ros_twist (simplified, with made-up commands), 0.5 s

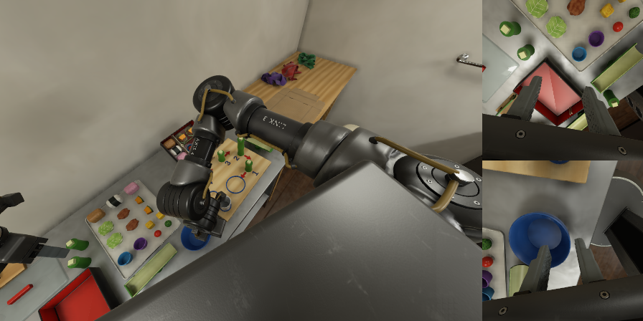R 276 7 112, 7 8 -99, -69 -71 -11, 32. L 381 360 255, 0 0 -100, -57 -82 0, 54. Base. Camera 113 -34 712, 50 -28 -82, -49 -87 0

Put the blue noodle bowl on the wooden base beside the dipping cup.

right_twist: {linear: {x: -0.012, y: 0.017, z: 0.000}, angular: {x: 0.01, y: -0.01, z: 0.00}}
right_gripper: {position: 0.032}
left_twist: {linear: {x: 0.000, y: 0.000, z: 0.000}, angular: {x: 0.00, y: 0.00, z: 0.00}}
left_gripper: {position: 0.054}
cmd_vel: {linear: {x: 0.000, y: 0.000}, angular: {z: 0.000}}
